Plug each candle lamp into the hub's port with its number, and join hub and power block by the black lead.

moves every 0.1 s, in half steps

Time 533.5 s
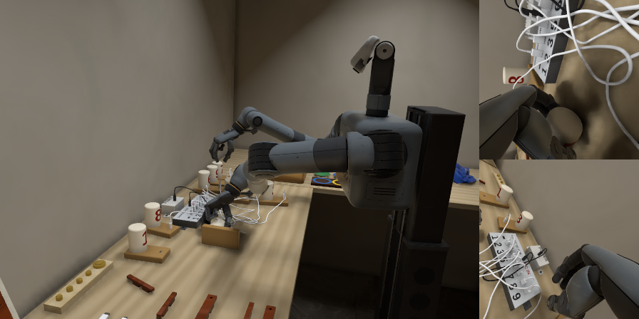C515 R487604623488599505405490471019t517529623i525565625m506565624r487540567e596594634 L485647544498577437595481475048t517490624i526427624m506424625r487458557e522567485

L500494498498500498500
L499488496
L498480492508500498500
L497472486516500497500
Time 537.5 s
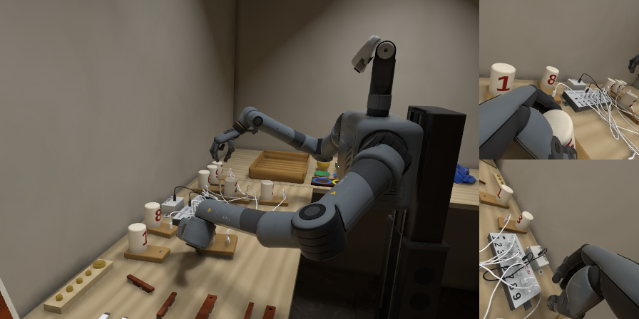C515 R487604622488599505405490471019t517529623i525565625m506565624r487540567e596594634 L476633513539554574588501453045t519489624i526430624m506425625r486457556e544582412

L501494504481502508500
L500494508477502509500e475440499
L502496508477502509500e474438504
L506496509477502509500
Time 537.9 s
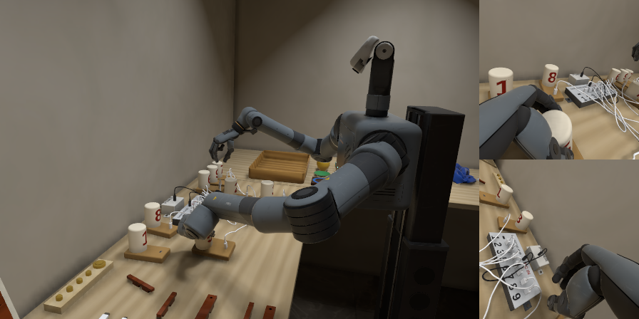C515 R486605623488599505405490471019t517529623i525565625m506565624r487540567e596594634 L476633514536567565588499452045t513488623i526430624m506424625r486457556e540571411

L508496508478502511500
L508498507480502511500t504479497i500505499m500516495
L506500507479502509500
L504502507479502509500t505479498
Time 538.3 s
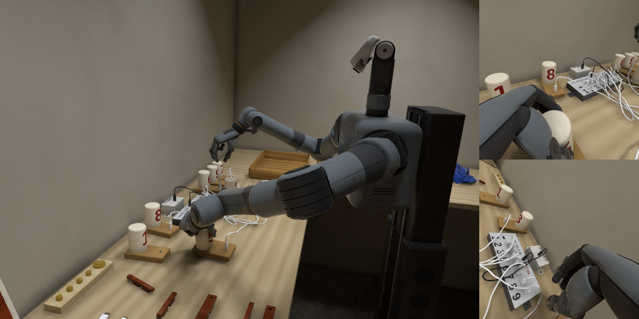C515 R487604622488599505405490471019t517529623i525565625m506565624r487540567e596594634 L477634515531579553587498451045t514489623i526430624m506424625r486457556e536562413

L506502509480502511500
L508502508480502511500
L506502507479502509500
L503500503487500505500
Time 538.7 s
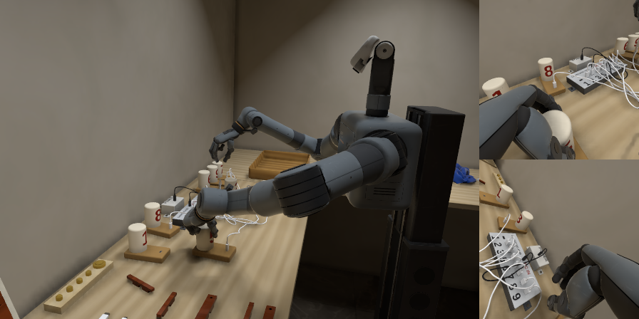C515 R486604622488599505405490471019t517529623i525565625m506565624r487540567e596594634 L478636517526588540587497451045t516488624i526430624m506424625r486457556e535562415

hold
hold
hold
hold
L500500500
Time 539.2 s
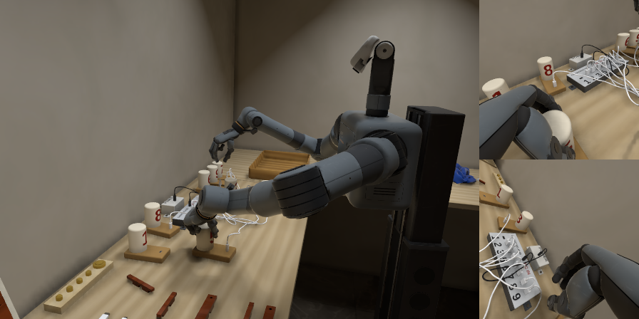C515 R486604622488599505405490471019t517529623i525565625m506565624r487540567e596594634 L478636517525589538587497451045t516488624i526430624m506424625r486457556e535563415

L500504500
L502506500
L500496500
L500496498
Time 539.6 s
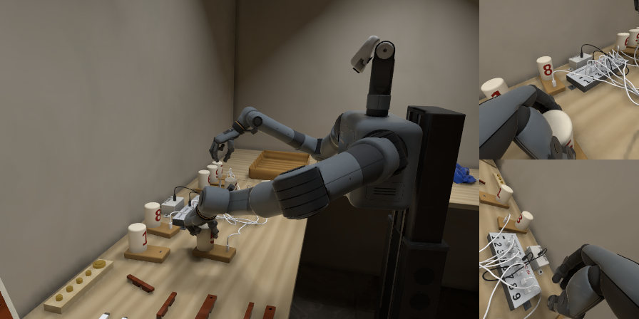C515 R487604623488599505405490471019t517529623i525565625m506565624r487540567e596594634 L478636517525589538587497451045t517488624i526430624m506424625r486457556e535563415

hold
hold
hold
hold
L500500500t502481498i500505499m500514496
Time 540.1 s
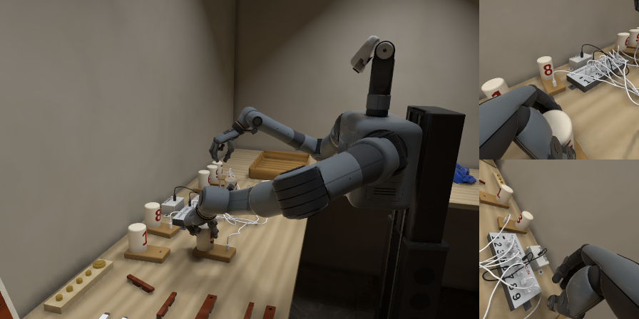C515 R487604622488599505405490471019t517529623i525565625m506565624r487540567e596594634 L478636517525589538587497451045t517488624i526430624m506424625r486457556e535563415

Lt501492500i500502500m500506499
Lt499500500i500499500m500499500
Lt500501500i500499500
Lt500501500i500498500m500498500
Lt500501500i500498500m500498500
Lt500503500i500496500m500496500
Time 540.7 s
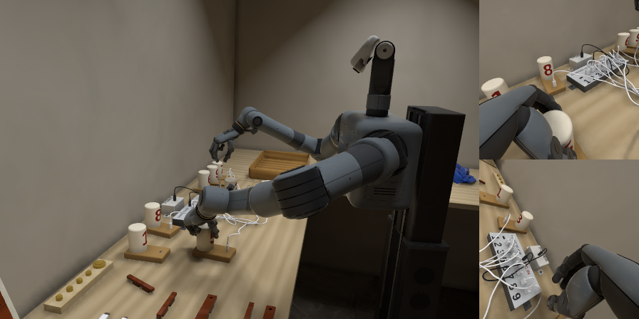C515 R487604622488599505405490471019t517529623i525565625m506565624r487540567e596594634 L478636517525589538587497451050t517491624i526428624m506422625r486457556e535563415

Lt500508499i501486500m500491499r500502504
Lt500512499i502481500m500486499r500501505
Lt500510500i502483501m500487500r500501505
Lt500504500i501490500m500492500r500501506
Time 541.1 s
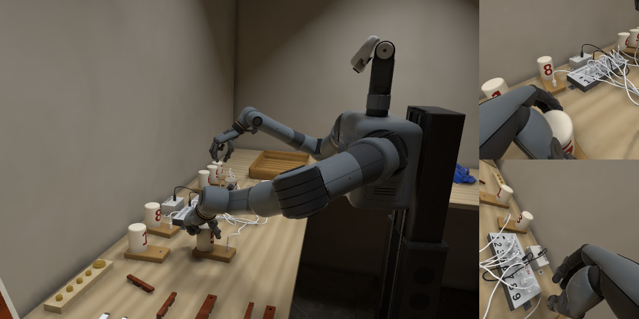C515 R487604622488599505405490471019t517529623i525565625m506565624r487540567e596594634 L478636517525589538587497451077t517502623i528409625m506408625r487459561e534563415

Lt500499500r500501505
L502498500r500501504
L499490496t500499500r500500502
L496478493
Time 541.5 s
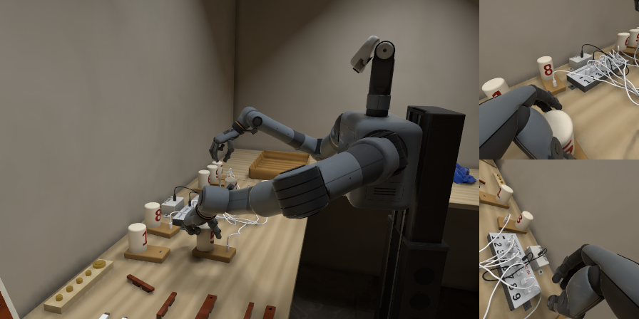C515 R486604622488599505405490471019t517529623i525565625m506565624r487540567e596594634 L478635517525589538587497451080t517501623i528405625m506405625r487460566e535562415

L493462489
L490450484
L485438479
L485432477
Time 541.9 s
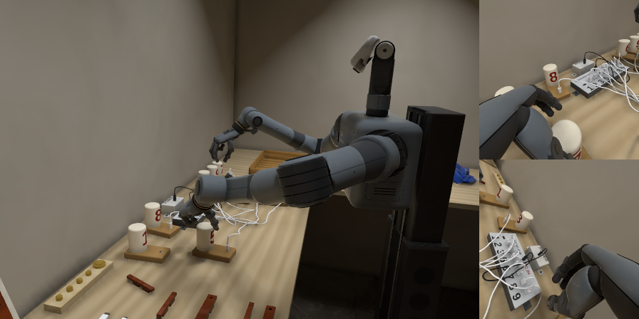C515 R487604622488599505405490471019t517529623i525565625m506565624r487540567e596594634 L476625513525589539587497451080t517502623i528405625m506405625r487460567e536555413

L487440480
L490452484
L494470491
hold
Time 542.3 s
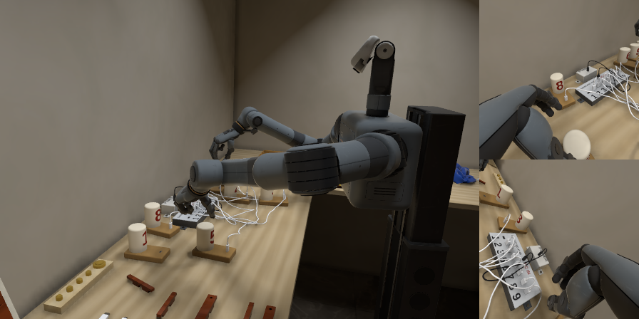C515 R487604622488599505405490471019t517529623i525565625m506565624r487540567e596594634 L474615510525589539587497451080t517502623i528405625m506405625r487460567e538550411

L500498500
hold
L500500500500500502500
Rt499498501i500503501m500499499
Rt499488502i501514502m500490492
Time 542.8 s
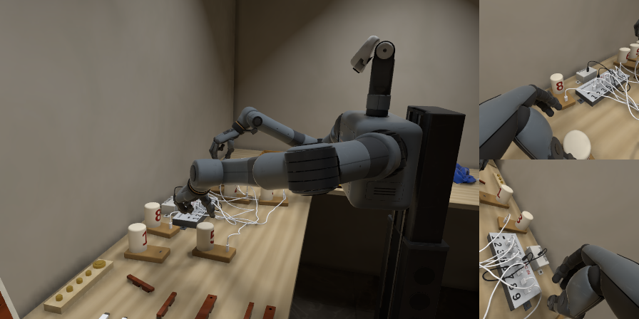C515 R487604622488599505405490471020t517528624i525566625m506564624r487540567e596594634 L473615510524589539587497451080t517502623i528405625m506405625r487460567e538550411

Rt500473502i503528502m500482475
Rt500465498i503534498m500480463
Rt501471496i503525496m500492465
Rm500498477
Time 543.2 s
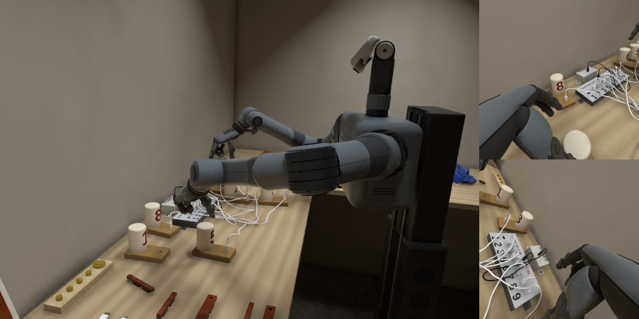C515 R487604622488599505405490471061t517494624i529601625m506543587r487540567e596594634 L473615510524589539587497451080t517502623i528405625m506405625r487460567e538550411

Rm500500489
hold
Ri500497501m500500498 Lt500498500i500501500m500501500
R489502488497506495500t500505501i499489501 L497492497502498502500t500492500i499507500m500507500
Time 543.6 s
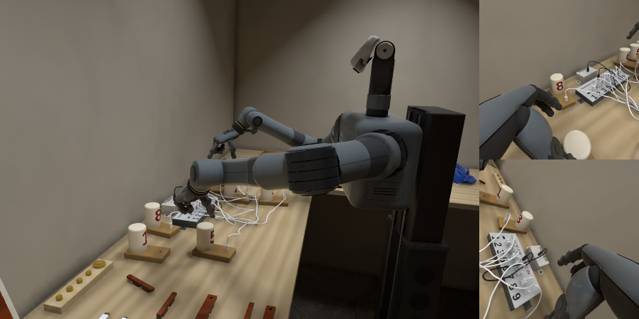C515 R487604622488599505405490471070t517487622i529604624m506543576r487540567e596594634 L473615510524589539587497451079t517501623i528405625m506405625r487460567e538550411

R475508471491516488500t500511502i499484500 L492482492510496506500t500487500i499512500m500512500
R464510459486526483500t500510501i499488497 L489476488516494509500t500487500i499512500m500512500e520492481
R461512453483532479500t500511499i499489490 L489476486519494510500t500488500i499512500m500512500
R459512456480536476500t500511493i499488485 L487476487521492512500t500489500i499512500m500512500
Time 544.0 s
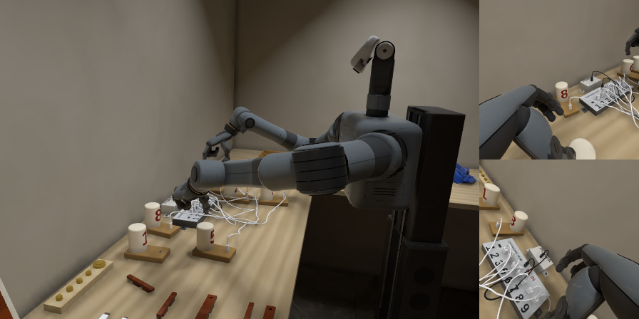C515 R480606614500600497401500488048t517500623i527586621m506544575r487540567e585593632 L471610508517586548589507454051t517487623i527419625m506419625r487460567e542549407

R460512458477540472500t500513487i499489488 L489478488523490511500t500499500i500501500m500501500
R462512457484544473500t500512486i499490494 L490476490525490513500i500501500m500501500
R464512457491548477500t500510490i499490498 L492476490528490514500t500498500i500503500m500503500
R466512456500552482500t500510496i500495500 L492476490530490516500
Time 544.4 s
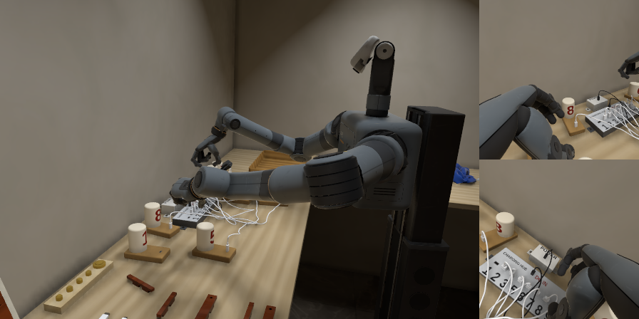C515 R472609605516597482404520519025t517516609i526571609m506544575r487540567e570592626 L468604506505577564590524464043t517484623i526424625m506424625r487460567e548554402

R468510456504554483500t500509499i500495500 L491476488530490516500t500495500m500504500
R468510456507554486500t500504499 L491476488530488516500t500496499i500503499m500502499
R466512458511552493500 L489478488530488516500t500501500i500501500m500501500
R468512456517550502500t500501500 L487478487528488516500t500498500i500502500m500502500
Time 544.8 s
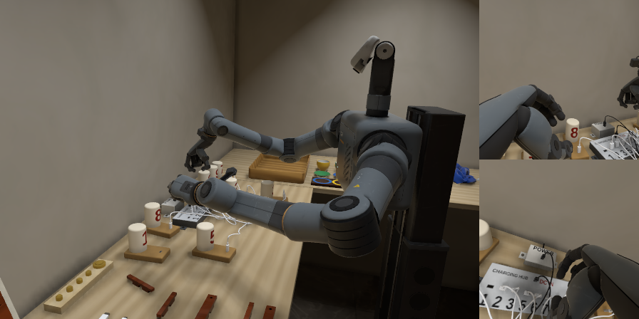C515 R465612595519596480422527556015t517523607i526566609m506544575r487540567e557591617 L466599504492561578589541477034t517479623i526429624m506428624r487460567e556575400

R469510452521548510500t500503500 L487478489526488515500t501490499i500505500m500505499r500500498
R468510450523546513500t500504500 L489478488523490513500t500499500i500499500m500499500r500500499
R466512450521542514500t500502499i500496499m500500499 L487478489521490512500r500500501
R466512450520536514500t500499500i500499500m500499500 L487478489519492510500
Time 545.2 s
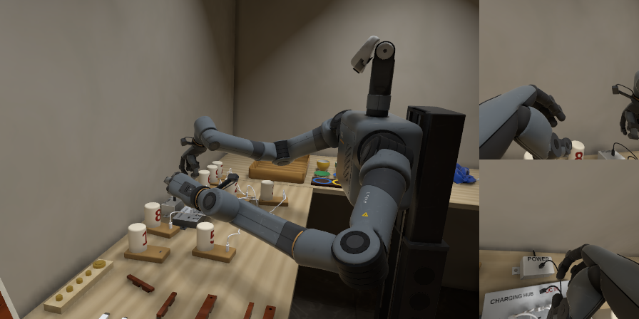C515 R458614585506599492445510583011t518526607i526565609m506544575r487540567e547591605 L463593502480546587585552492031t517476623i526429625m506429624r487460566e563592404

R467512454517530511500t499500500i500501500m500500501 L488478490518494508500r500500501
R479508468512518506500t500501500i500502500m500500501 L492484493512496506500
R491504486505506503500t500501500i500501500 L497494497505498503500
hold
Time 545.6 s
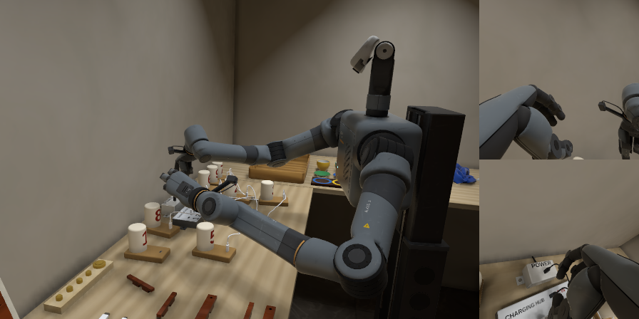C515 R453616578500600500457500590011t517527607i526566609m506544575r487540567e542590596 L461590500476537590583556499034t517478623i526428625m506428624r487460567e565598407

hold
hold
L500500500
L500500502
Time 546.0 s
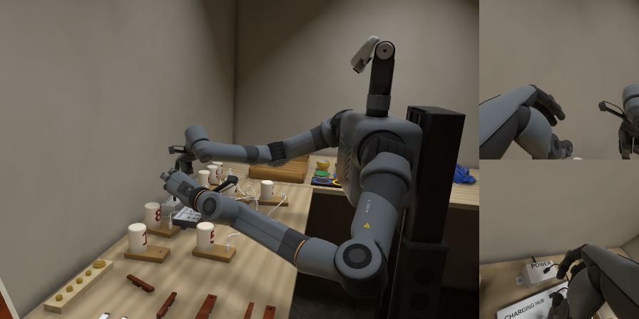C515 R453616578500600500457500590011t517527607i526566609m506544575r487540567e542590597 L461590500476537590583556499034t517478623i526428625m506428624r487460567e565599407

hold
L500500502
hold
hold
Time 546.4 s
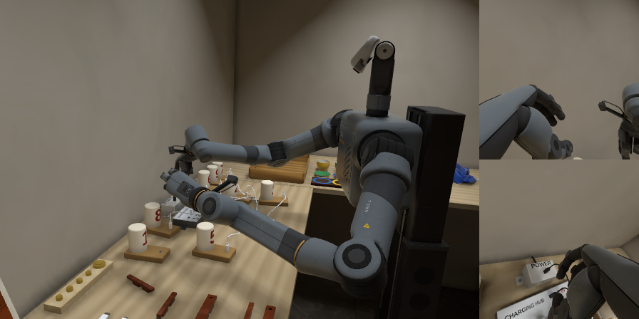C515 R453616578500600500457500590011t517527607i526566609m506544575r487540567e542590597 L461590501476537590583556499034t517478623i526428625m506428624r487460567e565599407

hold
B495500506
B483500519
R503496497 B468499536
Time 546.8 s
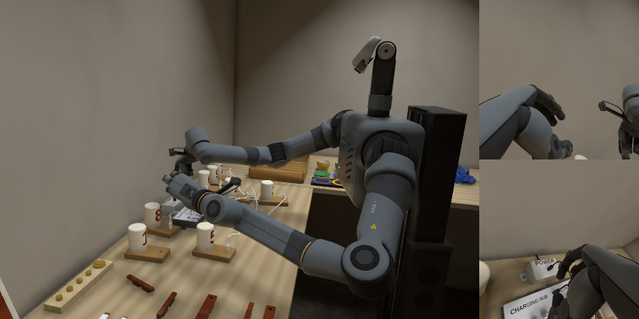C515 R454617573501600500454501589011t517527607i526566609m506544575r487540567e543590595 L465591496473538589583556502034t517478623i526428625m506428624r487460567e570599406

L513492493 B456498552
R512488491 B446497562
L513494495 B442496565
B442497563
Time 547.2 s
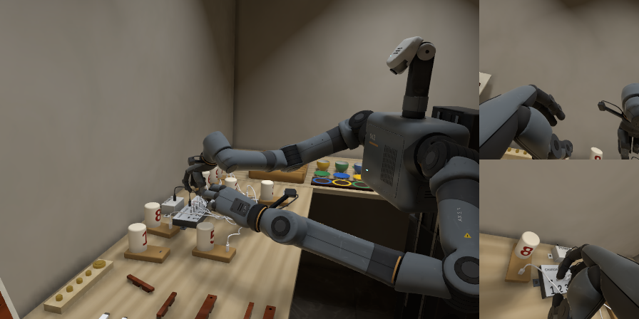C515 R471615540500600500438500579011t517527607i526566609m506544575r487540567e552590580 L497590466457537582581556517034t517478623i526428625m506428624r487460567e612598399

L497502505500498500500 B448497556
L493502506 B457498546
B469499534
R496502501 B484499516
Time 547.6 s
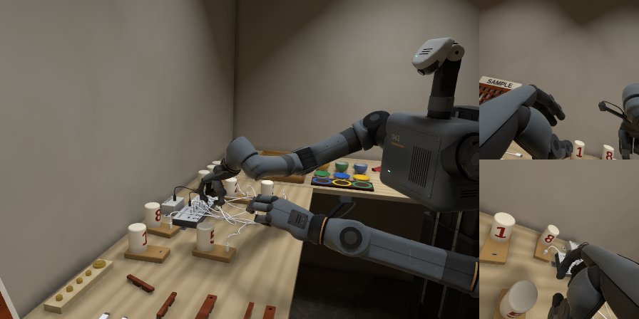C515 R486615522500600500429499570011t517527607i526566609m506544575r487540567e562590570 L521590452446537576578556528034t517478623i526428625m506428624r487460567e648599399

L492504502 B499500506
R491508504 L487506505500502498500 B514500509
B527500521
L493504495 B538501534
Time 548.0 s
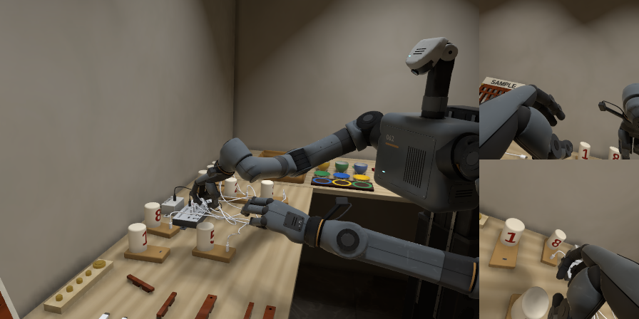C515 R478616515500600500426500568011t517527607i526566609m506544575r487540567e556590566 L515590446444537574577556530034t517478623i526428625m506428624r487460567e646599398

B548502545
R500500492 L500502492 B556503550
L499502494 B560503551
R495504497 B561503551
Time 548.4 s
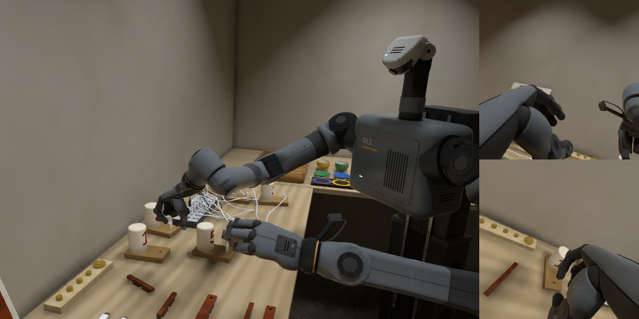C515 R458616478500600500417500556011t517527607i526566609m506544575r487540567e529590543 L504590416434537565572556541034t517478623i526428625m506428624r487460567e642598389

B560503549
B556502546
B549502540
R505496503 B539501532
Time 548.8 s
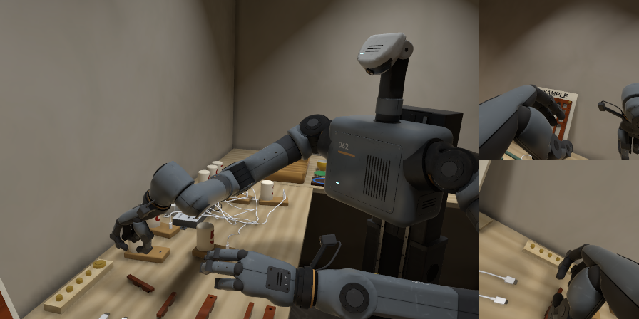C515 R442616444500600500410500544011t517527607i526566609m506544575r487540567e504590516 L497591388426537556566556551034t517478623i526428625m506428624r487460567e637598380

B528501523
R504496507 L504496507 B515501511
R502494510
hold
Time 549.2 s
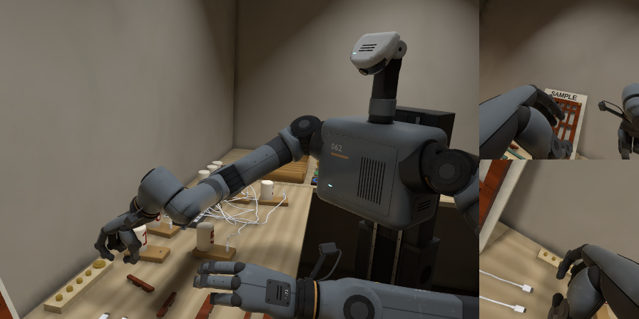C515 R439616436500600500409500542011t517527607i526566609m506544575r487540567e496590507 L496590382424537553564556553034t517478623i526428625m506428624r487460567e636598377

L503496505
hold
R499504496
hold
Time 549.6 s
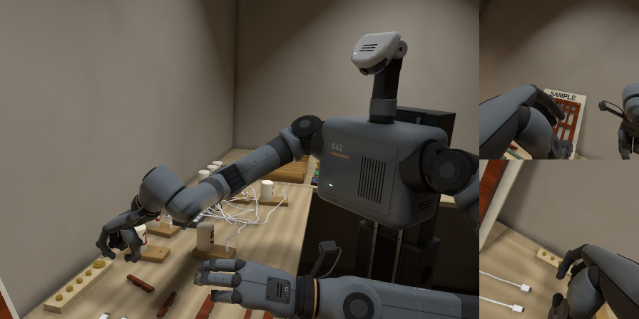C515 R440616436500600500409500542011t517527607i526566609m506544575r487540567e496590508 L496590382424537553564556553034t517478623i526428625m506428624r487460567e636599377

hold
hold
hold
hold
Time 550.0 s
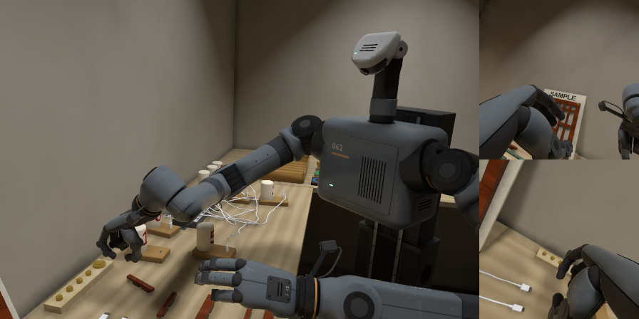C515 R440616437500600500409500542011t517527607i526566609m506544575r487540567e496590508 L496590382424537553564556553034t517478623i526428625m506428624r487460567e636599377

R500526498
R502552500
R502570502
R500578500
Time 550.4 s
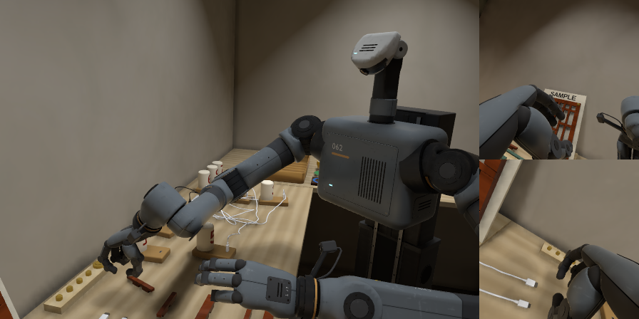C515 R440627436500600500409500542011t517527607i526566609m506544575r487540567e498594508 L496590382424537553564556553034t517478623i526428625m506428624r487460567e636599377

R500582500
R502574500
R502564500
R500552500e506508501
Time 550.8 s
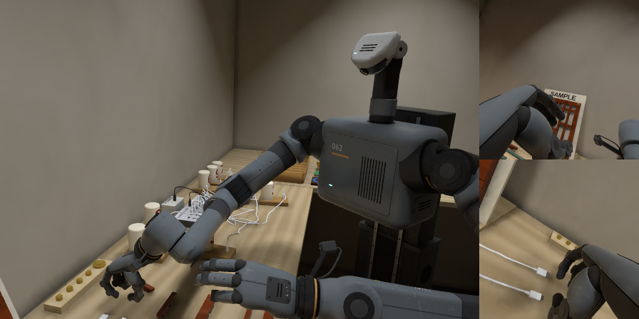C515 R440643436500600500409500542011t517527607i526566609m506544575r487540567e501599508 L496590382424537553564556553034t517478623i526428625m506428624r487460567e636599377

R500530502
hold
hold
hold
hold
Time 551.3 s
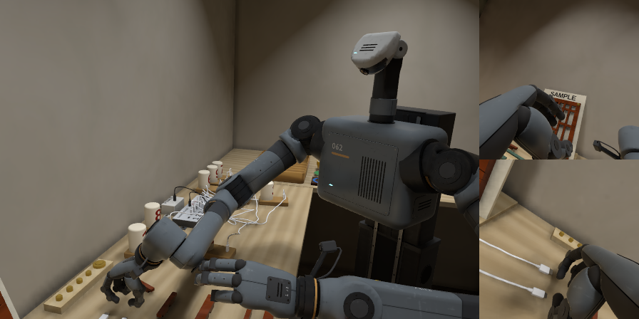C515 R440645436500600500409500542011t517527607i526566609m506544575r487540567e502599509 L496590382424537553564556553034t517478623i526428625m506428624r487460567e636599377

R500524492
R499546486500498500500
R499548488
R499536494500498500500
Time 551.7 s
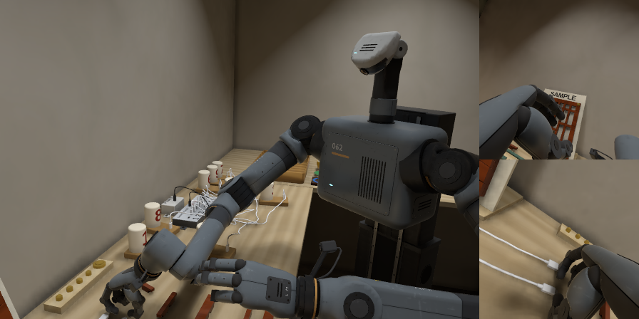C515 R440652434500600500409500541011t517527607i526566609m506544575r487540567e504600506 L496590382424537553564556553034t517478623i526428625m506428624r487460567e636599377

R500520500
hold
hold
hold
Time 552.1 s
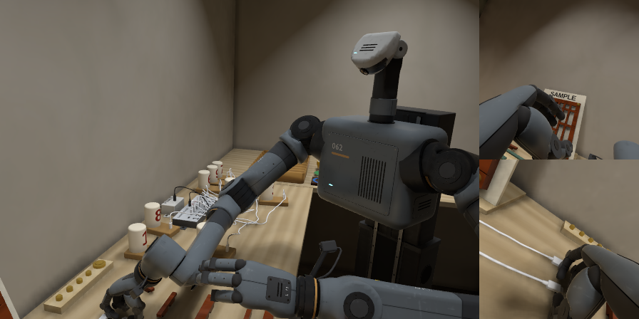C515 R440655434500600500409500540011t517527607i526566609m506544575r487540567e504601505 L496590382424537553564556553034t517478623i526428625m506428624r487460567e636599377

hold
R500502500
R500504500
R500504500
R500504500t500502500i500498500
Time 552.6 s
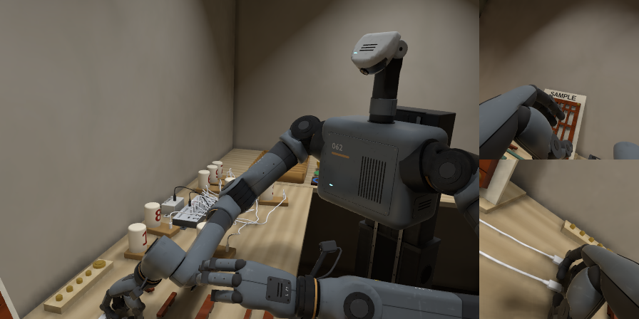C515 R440656434500600500409500540011t517527607i526566609m506544575r487540567e504601505 L496590382424537553564556553034t517478623i526428625m506428624r487460567e636599377

Rt500505500i500495500
hold
R500504500i500495500
Ri500495500
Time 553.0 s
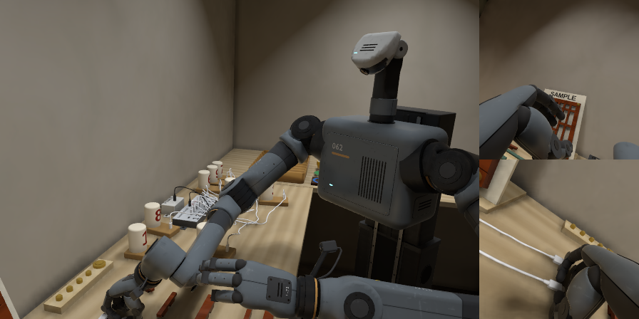C515 R440656434500600500409500540004t517531607i525560609m506544575r487540567e504601505 L496590382424537553564556553034t517478623i526428625m506428624r487460567e636599377

R500506500
Rt500501500i500495500
Rt500503501
Rt500501500i500499499m500500499
